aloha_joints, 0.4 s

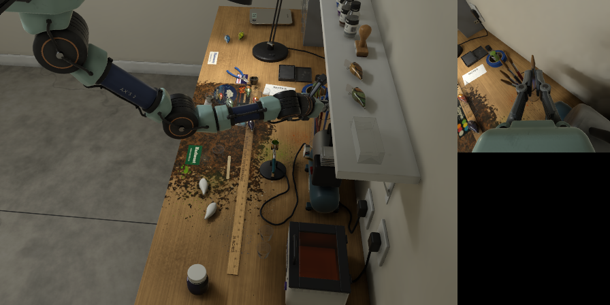R joints -109 38 58 40 -44 -41, -338 653 213, -68 57 -47, 68 73 -8, 6. Torso joints 607. Base. Camera 842 499 1088, -72 -10 -69, -14 99 -1
[-1.904, 0.656, 1.007, 0.703, -0.776, -0.721, 0.06, 0.607, 0.000, 0.000, 0.000]

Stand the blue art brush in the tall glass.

[-1.909, 0.660, 0.925, 0.751, -0.715, -0.789, 0.00, 0.607, 0.000, 0.000, 0.000]
